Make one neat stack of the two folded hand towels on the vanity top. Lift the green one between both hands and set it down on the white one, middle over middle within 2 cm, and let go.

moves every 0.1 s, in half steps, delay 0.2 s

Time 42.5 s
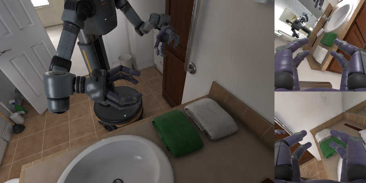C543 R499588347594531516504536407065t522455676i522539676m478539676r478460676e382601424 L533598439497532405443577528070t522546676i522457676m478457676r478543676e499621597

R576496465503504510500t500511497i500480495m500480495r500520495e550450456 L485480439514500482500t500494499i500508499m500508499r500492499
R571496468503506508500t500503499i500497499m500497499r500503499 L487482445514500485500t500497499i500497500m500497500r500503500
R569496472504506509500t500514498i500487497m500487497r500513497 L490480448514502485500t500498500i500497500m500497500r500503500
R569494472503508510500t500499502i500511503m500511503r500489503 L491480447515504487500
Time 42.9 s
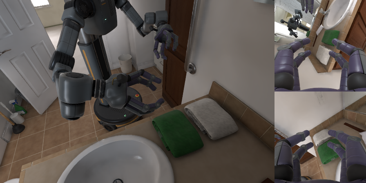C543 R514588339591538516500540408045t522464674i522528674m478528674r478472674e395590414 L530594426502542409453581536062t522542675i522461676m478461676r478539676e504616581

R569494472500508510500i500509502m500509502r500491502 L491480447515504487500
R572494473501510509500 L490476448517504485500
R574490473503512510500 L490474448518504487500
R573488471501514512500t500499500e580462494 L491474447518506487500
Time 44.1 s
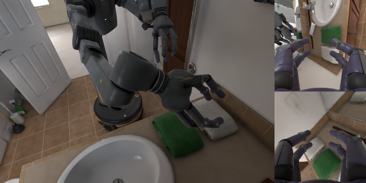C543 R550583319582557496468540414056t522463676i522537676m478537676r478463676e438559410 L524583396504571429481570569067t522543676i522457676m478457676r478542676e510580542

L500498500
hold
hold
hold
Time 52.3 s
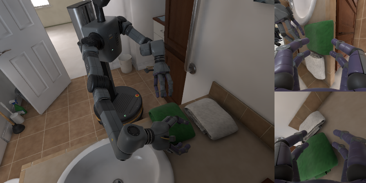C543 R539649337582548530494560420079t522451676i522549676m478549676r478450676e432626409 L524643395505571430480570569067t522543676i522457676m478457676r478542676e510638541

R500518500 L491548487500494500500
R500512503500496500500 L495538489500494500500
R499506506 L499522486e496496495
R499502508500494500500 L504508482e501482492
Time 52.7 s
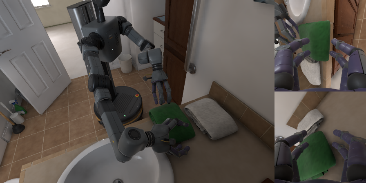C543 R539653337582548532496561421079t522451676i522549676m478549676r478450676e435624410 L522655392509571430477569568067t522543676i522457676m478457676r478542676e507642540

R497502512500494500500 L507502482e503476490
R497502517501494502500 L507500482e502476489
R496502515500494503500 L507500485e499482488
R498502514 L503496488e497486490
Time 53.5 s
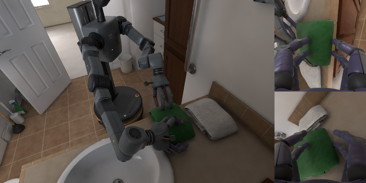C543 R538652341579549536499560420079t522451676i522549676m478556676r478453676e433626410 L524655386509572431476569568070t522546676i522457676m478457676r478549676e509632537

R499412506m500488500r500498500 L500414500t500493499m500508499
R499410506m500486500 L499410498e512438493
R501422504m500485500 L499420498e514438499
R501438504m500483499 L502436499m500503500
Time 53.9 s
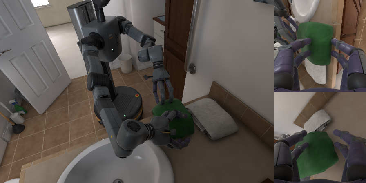C543 R538637341579549536500560420079t522451676i522549676m478557676r478450676e434619408 L524640386509571431476569568059t522542676i522465675m478461675r478547676e511622536

R501464504m500482499 L500464497
Rm500481499r500501500
Rm500481499 Lt500497499i500499500m500501500r500493499
R502498506m500480498r500503500 Lt500498500i500497501m500499501r500495500
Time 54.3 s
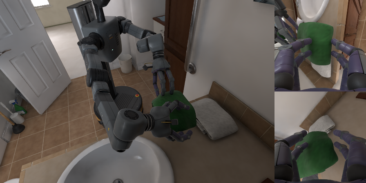C543 R537626341579549536499560420079t522451676i522549676m478556676r478448676e435615408 L524629387509572431476569568058t522542676i522465675m478462675r478547676e511616535

Rm500479498 Lt500499500i500496501m500497501r500496500
Rm500478498 Lt500499500r500496500
R502496506m500478498r500504500 L502496499t500499500i500497500m500497500r500496500
R509498509502500499500m500478498r500505500 L508498501499500498500t500497500i500499500m500499500r500494500
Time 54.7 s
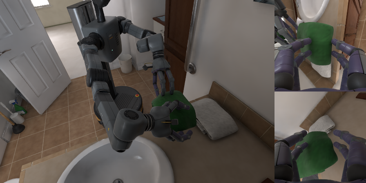C543 R537627341579549536500560420079t522451676i522549676m478554676r478448676e434615408 L524629387509572431476569568063t522544676i522462676m478460676r478549676e511616535

R521498515m500478498r500506500 L519498506499498496500t500493499i500504499m500504499r500488499
R539496526502500499500m500478498r500507500 L536498516499494496500i500505499m500506499
R557496538502500496500 L553498526501492494500r500487499
R573496546m500477498r500508500 L569500534501490492500
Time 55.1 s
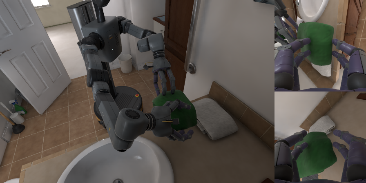C543 R540627342580548536500560420079t522451676i522549676m478552676r478447676e436616409 L526629388511572431477569568065t522545676i522461675m478459676r478550676e513617536

R584496550503500498500 L579500537500488490500m500503500
R586496554502500496500m500475497r500508500 L583502539501488492500m500501500r500489499
R586498554r500508500 L584500540503488490500m500502500r500490499
R586498554502500496500m500473497 L583498539502488489500i500503500e523494528
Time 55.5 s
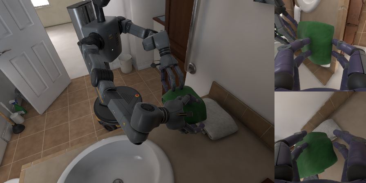C543 R556627351581546536502560420080t522451676i522549676m478554676r478448676e444617412 L542629396520572433476569568064t522545676i522462675m478464675r478548676e518618542

R586496554m500473496r500509500 L580496538502488489500r500492499e522490526
R578498549503502498500m500472496 L573496536501488492500
R566498543503502498500m500471496 L561498530500490493500i500502500
R545508531m500470496r500510499 L543508518500492493500
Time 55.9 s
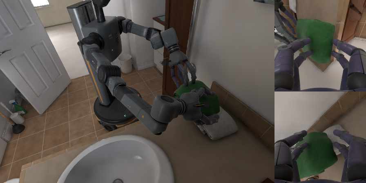C543 R574627360582544536503560420080t522451676i522549676m478554676r478449676e454613418 L559629406530572438475569568064t522547676i522463675m478465675r478547675e523616549

R530516520502500499500m500470495 L526518508i500501500r500494500
R514528512m500469495 L512530499
R506536508 L504538495499498498500
R502540506m500468495r500510499 L501542494
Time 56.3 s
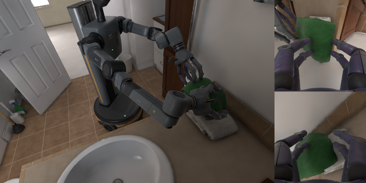C543 R583631365583543536504559420080t522451676i522549676m478553676r478449676e458611421 L567633410535572440474569568065t522547676i522463675m478465675r478546675e524618551

R502538506m500468494 L501540494
R501530509m500467494r500511499 L501530494
R503520508t500497500i500503500m500470495r500509499 L500518493t500493500r500496500
R506510501501504502500 L501502487496498498500t500497500r500499500
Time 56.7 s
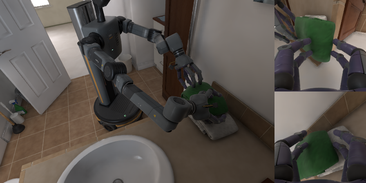C543 R583638365583543536504559420080t522451676i522549676m478552676r478448676e458615421 L568642410535572440474569568065t522547676i522463675m478465675r478546675e524623552

R510504493500510500500t500495500i500505500m500473496r500508500 L504492482493498498500t500500499i500499500m500499500r500501500
R515500477497516500500m500475497 L507486475490500497500t500500499i500498500m500498500r500501500
R518496464493520498500t500496500i500504500m500479497r500508500 L509488471488500494500t500498500
R519492459490522497500t500497500i500504500m500485498r500510501 L509492469485500493500t500498501i500501501m500501501
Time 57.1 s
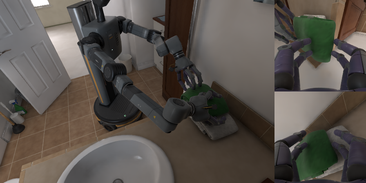C543 R584639363585542532502558419087t522447676i522553676m478547676r478444675e457618420 L568642409536571439474570566070t522552675i522463675m478465675r478550676e523623551

R517492455490524497500t500497500m500489499 L509496469485500493500t500494500i500508499m500508499r500490499
R514490455492524496500t500496500i500504500m500497500r500506501 L512496469485500493500i500508500r500490500
R511490457492522496500t500499500i500501500m500499500r500504500 L510496470485500493500t500494500m500507499r500490500
R509490461490522497500t500495500i500505500m500507501r500496500 L510498473486500495500t500494500i500506500m500506500r500491500
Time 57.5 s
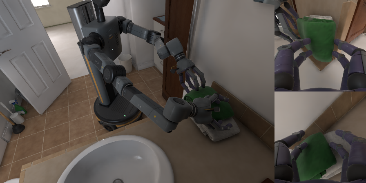C543 R588637352590542514489553416096t522442676i522557676m478541676r478449676e456619420 L571640401539562432478578558063t522549676i522466675m478469675r478547675e521624548

R508488467493520498500t500501500i500501500m500506500r500496500 L510498476488500497500t500493500i500505500m500505500r500492500
R505492479496512498500t500494500i500506500m500515501r500487500 L508498484490500497500i500505499m500505499r500494499e498500497
R503492490496506498500i500505500m500516500r500489500 L505498489493500498500i500503500m500503500r500497500
Rm500517500
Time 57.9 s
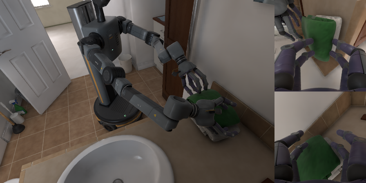C543 R589636345591540501479549415100t522440676i522560676m478547676r478446676e455620420 L573639396540556428479583552053t522544676i522472675m478474675r478539676e519625546

R502498499500502500500m500512499 Li500499501m500499501
Rm500509499 Lt500499500i500498501m500498501r500501500
R500498500m500505499r500499500 Lt500501500i500482501m500480501r500506500
Lt500504500i500481501m500479501r500508500
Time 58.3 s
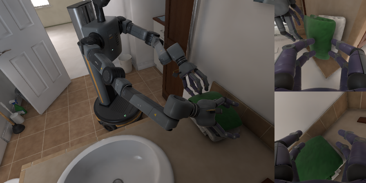C543 R590635344592540499478548415110t522436676i522564676m478566676r478437676e455621420 L573639395541554426480584551049t522542676i522474675m478476675r478538676e519625546

Rm500500499
R498498501t500497500i500503500m500501500r500497500 Lt501501500i500494500m500493500r500502500
R497488502500502497500 L498498507t501504500i500495500m500494500r500504500
R493474500501502494500t500496500i500504500m500502501r500496500 L495492514t501504500i500496500r500504500
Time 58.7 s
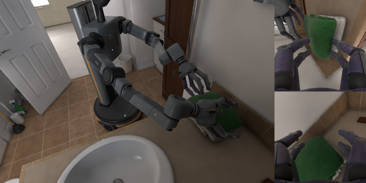C543 R590635344592540499478548415110t522435676i522565676m478569675r478436677e455621419 L573639395541554426480584551071t522546676i522456676m478456676r478544676e519625546

R486454498500500490500t500497500i500503500r500496500 L490476524t500505500i500494500m500494500r500506500
R480436497499500486500t500497500i500503500r500496500e483518490 L488460534t500502500i500496500
R476430498499500486500t500496500i500504500m500501500r500495499e480520493 L484446539t499503500i500495500m500495500r500505500
R478428496499500486500 L485438538
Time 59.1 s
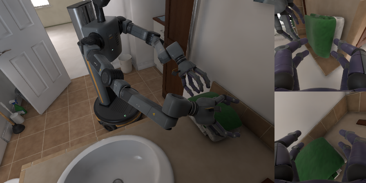C543 R587626344594534499481550415119t522431676i522569676m478571676r478431677e451625418 L571634400541554426480584550081t523551676i522451676m478451676r478549676e522625551

R482442499501500487500t500496500i500505500m500503500r500495500 L488444528t500505500i500495500m500495500r500505500
R487460499500500490500r500497500 L491458519
R494482499 L496478508
R500494500
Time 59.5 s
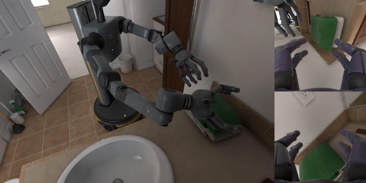C543 R583613344597525498485551415128t522426676i522574676m478574676r478426676e447627416 L569623406541554426480584550090t522555676i522446676m478446676r478554676e526623556

hold
hold
hold
hold
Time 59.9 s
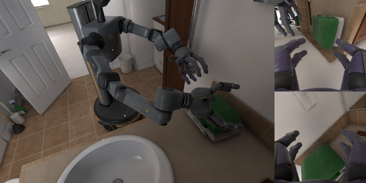C543 R583612343597524498486551415130t522426676i522574676m478574676r478426676e447627416 L569622406541554426480584551091t522556676i522445676m478445676r478555676e526623556

hold
hold
hold
hold
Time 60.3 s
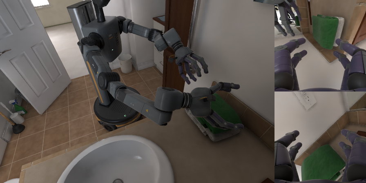C543 R583612343597524498486551415130t522426676i522574676m478574676r478426676e447627416 L569622406541554426480584551091t522556676i522445676m478445676r478555676e526623556

hold
hold
hold
hold
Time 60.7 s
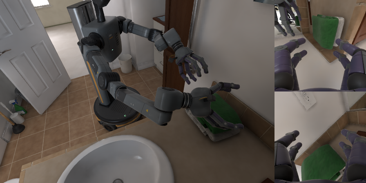C543 R583612343597524498486551415130t522426676i522574676m478574676r478426676e447627416 L569622406541554426480584551091t522556676i522445676m478445676r478555676e526623556

done
